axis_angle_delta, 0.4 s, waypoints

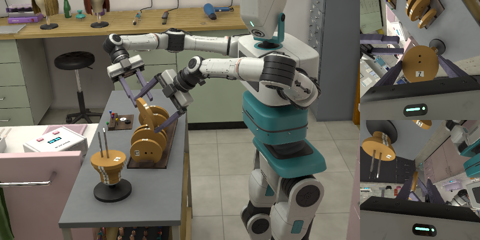R 537 -11 308, -26 74 -62, -96 -17 20, 47. L 534 82 297, 63 -37 -68, -36 64 -68, 121. Base. Camera 725 1531 994, -18 -88 -45, -97 23 -6

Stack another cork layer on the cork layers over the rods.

right position: -1.9 -3.6 1.6; rotation: -0.39 -0.70 0.60 16.7; gripper: 2.0
left position: 4.4 -0.3 0.3; rotation: -0.39 0.37 0.84 11.5; gripper: 10.7
base: 0.0 0.0 0.0
